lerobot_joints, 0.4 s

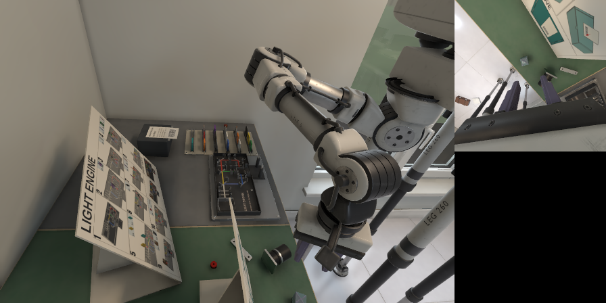R joints 22 104 -85 126 104 -85 39, 519 260 964, 0 0 -100, 91 -41 0, 42. Torso joints 635. Base. Camera 751 476 1389, -14 -79 -60, -99 10 10
{"j1.pos": 21.6, "j2.pos": 104.5, "j3.pos": -85.3, "j4.pos": 126.3, "j5.pos": 104.4, "j6.pos": -85.4, "j7.pos": 38.9, "grip.pos": 38, "t1.pos": 635.5, "forward.pos": 0.0, "left.pos": 0.0, "turn_left.pos": 0.0}

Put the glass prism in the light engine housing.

{"j1.pos": 17.7, "j2.pos": 99.0, "j3.pos": -95.6, "j4.pos": 126.0, "j5.pos": 93.7, "j6.pos": -80.1, "j7.pos": 40.0, "grip.pos": 38, "t1.pos": 635.5, "forward.pos": 0.1, "left.pos": 0.0, "turn_left.pos": 0.0}
